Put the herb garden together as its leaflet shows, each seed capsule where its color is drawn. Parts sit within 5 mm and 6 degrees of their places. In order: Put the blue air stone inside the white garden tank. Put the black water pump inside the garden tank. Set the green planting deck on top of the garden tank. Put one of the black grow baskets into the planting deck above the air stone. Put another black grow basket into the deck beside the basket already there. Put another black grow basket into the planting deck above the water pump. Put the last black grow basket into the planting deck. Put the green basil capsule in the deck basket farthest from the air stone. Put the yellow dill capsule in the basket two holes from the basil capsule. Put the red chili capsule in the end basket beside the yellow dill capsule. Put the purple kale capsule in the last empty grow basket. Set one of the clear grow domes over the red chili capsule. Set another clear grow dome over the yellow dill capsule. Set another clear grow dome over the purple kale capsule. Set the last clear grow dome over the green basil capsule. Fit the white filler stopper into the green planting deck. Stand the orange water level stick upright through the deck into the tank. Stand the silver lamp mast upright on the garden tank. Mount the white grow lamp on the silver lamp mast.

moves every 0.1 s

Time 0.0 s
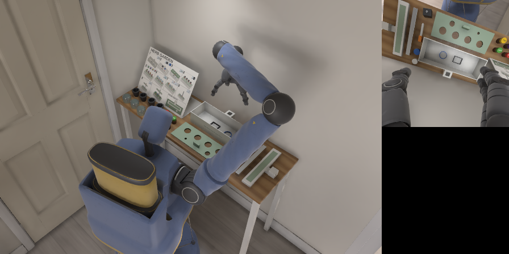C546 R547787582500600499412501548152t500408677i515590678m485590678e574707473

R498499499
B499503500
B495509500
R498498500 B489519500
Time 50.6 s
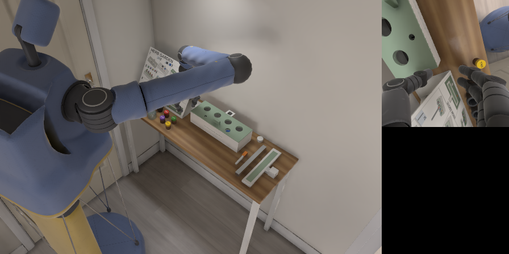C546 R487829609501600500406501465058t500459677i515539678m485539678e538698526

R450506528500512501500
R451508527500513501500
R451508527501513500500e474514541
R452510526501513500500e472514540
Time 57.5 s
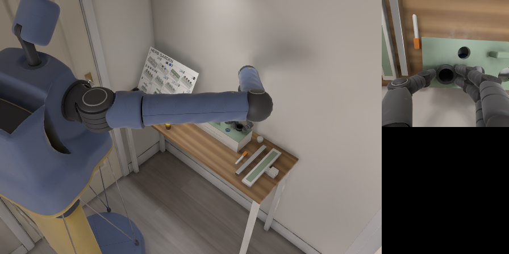C546 R563832571500600500428500570042t500468677i515531678m485532678e551700471

R499504500
hold
hold
Rt500504499i500497499m500497499
Rt500501500i500499500m500499500
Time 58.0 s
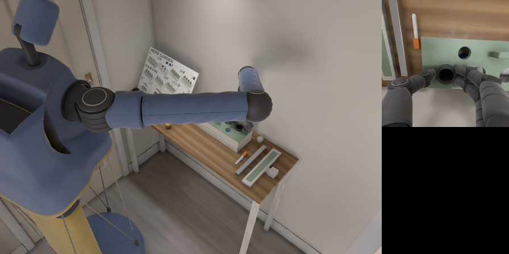C546 R563833571500600500428500570042t500468677i515532678m485533678e551701472

Rt500498500i500502500m500502500
Rt500497500i500503500m500503500
Rt500495500i500504500m500504500
Rt500493500i500505500m500505500
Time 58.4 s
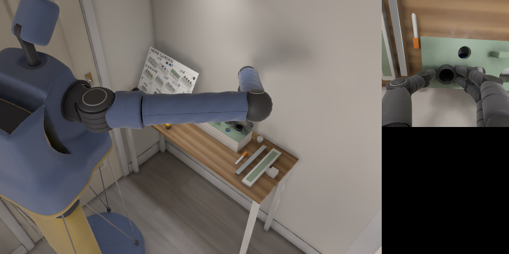C546 R563833571500600500428500570047t500466676i515534678m485536678e551701472

Rt500493500i500506500m500503500
R498500499t500493500
Rt500495501i500505501m500501500
Rt500496501
Ri500502501
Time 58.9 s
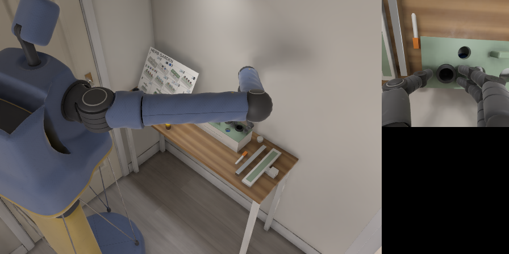C546 R563833571500600501428500570057t500459676i515539678m485538678e551701472

Rt500502500i500498500m500497500
R498496499i500498500m500498500
R498488499500501500500t500501500i500499500m500499500
R490477502500504500500t500499500i500502500m500502500e500491499
R476468507500507500500t500498500m500503500e500487501
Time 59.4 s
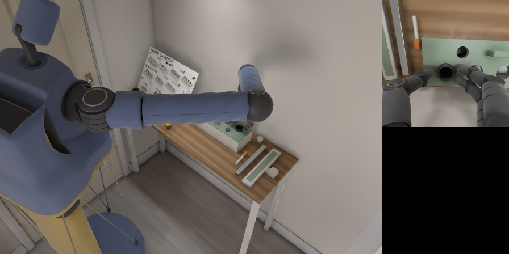C546 R562829571500600501430500572054t500461676i515537678m485537678e551699471

R462469513500509500500e499490509
R452477517500509500500
R447487520499509500500
R446493521499508501500
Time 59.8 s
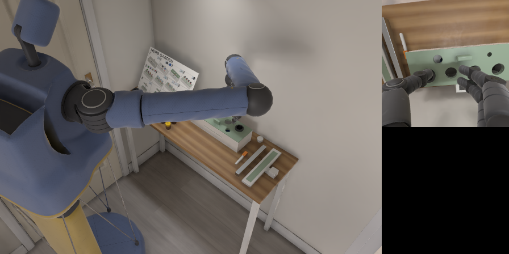C546 R544819578501600501440500580058t500459676i515539678m485539678e551696476

R446496523500508501500e496499532
R447499522500508501500
R446500523500508500500
R446502523500508501500
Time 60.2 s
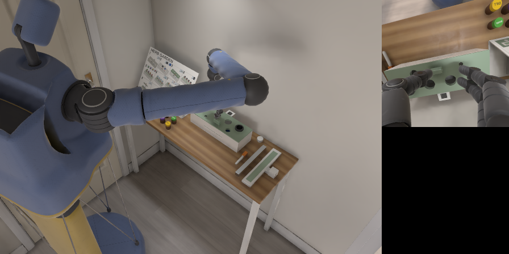C546 R522819588501600500450500587058t500459676i515539678m485539678e549696490

R447503525500508501500e491505540
R448504525500508501500e489503542
R449504526500508500500
R449505526500508500500
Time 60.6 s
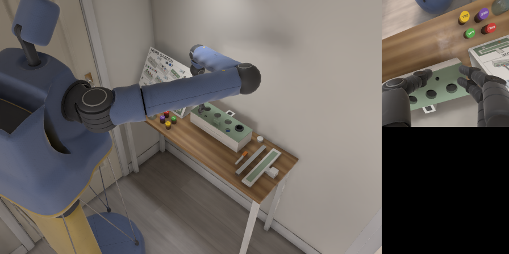C546 R501821599501600500461500592058t500459676i515539678m485539678e545697508

R448506526500508501500e483510544
R449507526500507501500e483508543
R451507527501507500500e481510542
R450508529501508500500e478512545
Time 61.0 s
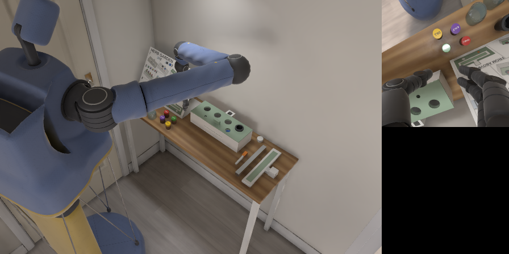C546 R481824611501600500471500596058t500459676i515539678m485539678e538700528

R450509529500508500500e475515545
R451508530500508501500e473513543
R452510529500508501500e472514541
R452509531501508500500e469513541
